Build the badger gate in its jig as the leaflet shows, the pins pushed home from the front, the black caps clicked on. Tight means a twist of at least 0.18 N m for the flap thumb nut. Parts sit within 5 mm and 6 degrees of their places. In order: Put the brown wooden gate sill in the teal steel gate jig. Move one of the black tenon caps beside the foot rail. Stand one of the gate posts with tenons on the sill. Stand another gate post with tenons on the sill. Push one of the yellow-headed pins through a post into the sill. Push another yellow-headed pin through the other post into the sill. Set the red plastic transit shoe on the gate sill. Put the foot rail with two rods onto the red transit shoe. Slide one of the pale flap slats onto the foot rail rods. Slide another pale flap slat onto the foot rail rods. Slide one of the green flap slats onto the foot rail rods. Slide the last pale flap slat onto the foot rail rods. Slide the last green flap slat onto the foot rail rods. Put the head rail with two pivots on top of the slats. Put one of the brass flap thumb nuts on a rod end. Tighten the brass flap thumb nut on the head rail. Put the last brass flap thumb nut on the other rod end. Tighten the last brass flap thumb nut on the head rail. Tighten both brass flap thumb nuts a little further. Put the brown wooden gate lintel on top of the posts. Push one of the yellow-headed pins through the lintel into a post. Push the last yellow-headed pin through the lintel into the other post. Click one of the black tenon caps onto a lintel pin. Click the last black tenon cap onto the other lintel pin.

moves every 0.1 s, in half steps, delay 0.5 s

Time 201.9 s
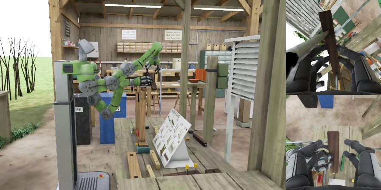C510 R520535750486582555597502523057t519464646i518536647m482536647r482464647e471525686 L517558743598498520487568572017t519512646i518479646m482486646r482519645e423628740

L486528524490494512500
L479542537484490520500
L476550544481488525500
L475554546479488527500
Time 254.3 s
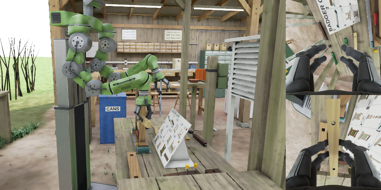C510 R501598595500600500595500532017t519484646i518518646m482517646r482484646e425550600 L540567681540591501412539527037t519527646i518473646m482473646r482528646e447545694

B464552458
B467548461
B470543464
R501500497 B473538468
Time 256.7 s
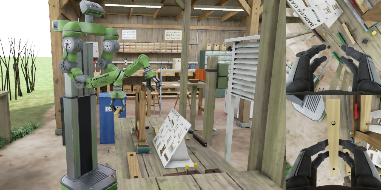C510 R458598641500600500600500495017t519484646i518518646m482517646r482484646e389550672 L526567706538591486427539557037t519527646i518473646m482473646r482528646e444545751

R546428556502486499500
R542430554503488498500
R534440547503490498500
R525454536501492497500t499525487i500462478r500536479
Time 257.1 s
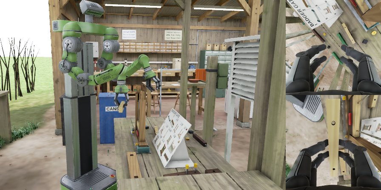C510 R465587649501600501600499502017t519484646i518518646m482517646r482484646e394545672 L526567706538591486427539557037t519527646i518473646m482473646r482528646e444545751

R514474520
R502490506502498499500
hold
R496500498
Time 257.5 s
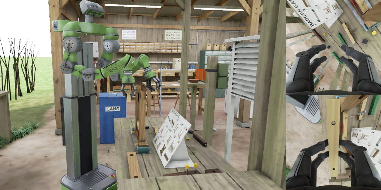C510 R476572661502600502599498512017t519484646i518518646m482517646r482484646e404535674 L526567706538591486427539557037t519527646i518473646m482473646r482528646e444545751

R499500498
R508500502
R518500505
R531500506500502500500
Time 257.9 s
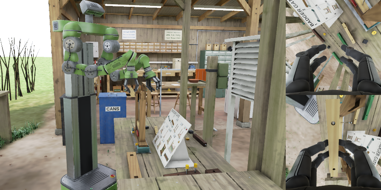C510 R480565666503600502599497516017t518484646i518517646m482517646r482484646e407531675 L526567706538591486427539557037t519527646i518473646m482473646r482528646e444545751

R541502506
R546502507
R543502507498500501500
R533500506
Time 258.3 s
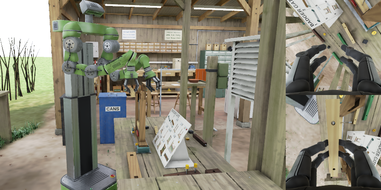C510 R481566666503600503599497516017t518484646i518517646m482517646r482484646e408531675 L526567706538591486427539557037t519527646i518473646m482473646r482528646e444545751

R522500504
R509498503
hold
hold
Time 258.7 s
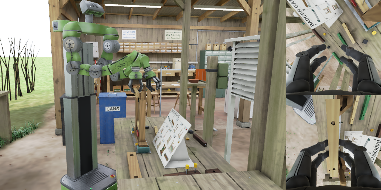C510 R490566667502600503599498515017t518484646i518517646m482517646r482484646e417530674 L526567706538591486427539557037t519527646i518473646m482473646r482528646e444545751

hold
hold
hold
R496500498
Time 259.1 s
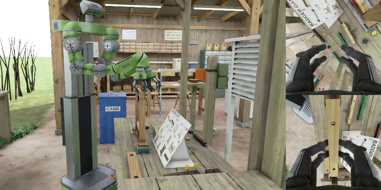C510 R496567668501600502599499515017t518484646i518517646m482517646r482484646e422529675 L526567706538592486427539557037t519527646i518473646m482473646r482528646e444545751

hold
hold
hold
R497504502
R498510504
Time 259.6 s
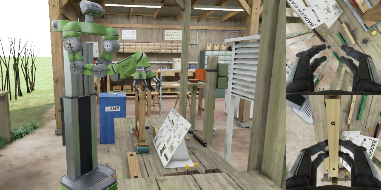C510 R496567668502600502599498515017t518484646i518517646m482517646r482484646e422530675 L526567706538591486427539557037t519527646i518473646m482473646r482528646e444545751

R497516502e502504499
R497520499500502500500e499506498
R497522499e497508499
R497522499
R497518499
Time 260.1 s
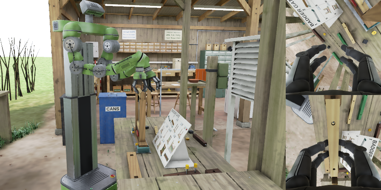C510 R496568668502600502599498515017t518484646i518517646m482517646r482484646e422530675 L526567706538591486427539557037t519527646i518473646m482473646r482528646e444545751

R497516499
R497512499
R497508499
hold
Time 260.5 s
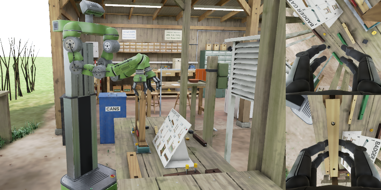C510 R496572668501600502599499514017t518484646i518517646m482517646r482484646e421532675 L526567706538591486427539557037t519527646i518473646m482473646r482528646e444545751

hold
hold
hold
hold
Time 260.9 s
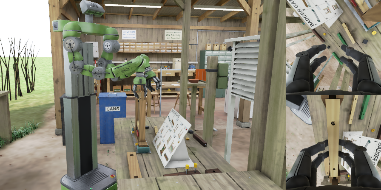C510 R496576668501600502599499514017t518484646i518517646m482517646r482484646e421534675 L526567706538591486427539557037t519527646i518473646m482473646r482528646e444545751

R496496501
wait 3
R497502502497500499500
R496506505496500501500
R496512505496500501500
